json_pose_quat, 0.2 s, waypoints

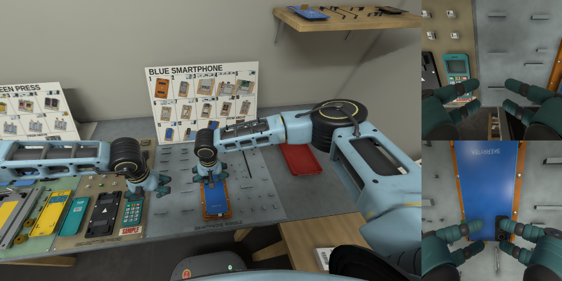R 412 -48 27, 0 -6 -100, 1 100 -6, 21, tips 19 -18 109, 19 18 109, -19 19 110, -19 -19 109. L 361 157 75, 0 0 -100, -2 -100 0, 34, tips 18 25 110, 19 -25 109, -19 -25 109, -19 25 110. Base. Head -8 50. Camera 130 -9 601, 64 -8 -77, -13 -99 0
{"right": {"position": [0.412, -0.048, 0.027], "rotation": [0.001, -0.005, -0.999, 0.032], "gripper": 0.021, "thumb": [0.019, -0.018, 0.109], "index": [0.019, 0.018, 0.109], "middle": [-0.019, 0.019, 0.110], "ring": [-0.019, -0.019, 0.109]}, "left": {"position": [0.361, 0.157, 0.075], "rotation": [0.002, 1.000, -0.009, 0.000], "gripper": 0.034, "thumb": [0.018, 0.025, 0.110], "index": [0.019, -0.025, 0.109], "middle": [-0.019, -0.025, 0.109], "ring": [-0.019, 0.025, 0.110]}, "base": [0.000, 0.000, 0.000], "head": [-0.131, 0.872]}

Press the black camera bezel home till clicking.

{"right": {"position": [0.412, -0.050, 0.020], "rotation": [0.001, -0.004, -0.999, 0.036], "gripper": 0.020, "index": [0.019, 0.019, 0.109], "middle": [-0.019, 0.019, 0.109]}, "left": {"rotation": [0.002, 1.000, -0.009, -0.001], "thumb": [0.019, 0.026, 0.110], "middle": [-0.019, -0.025, 0.110], "ring": [-0.019, 0.025, 0.109]}}
